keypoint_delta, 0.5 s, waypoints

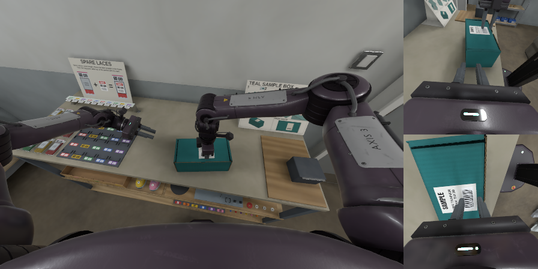R 24 563 322, 0 100 1, 3 1 -100, 30. L -248 533 414, 88 46 -7, -7 0 -100, 24. Base. Head 0 52. Camera 1551, 0 79 61, 100 0 0

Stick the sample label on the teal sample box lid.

R498509546500499505500501505 L500500499500501501499501501 B500500500
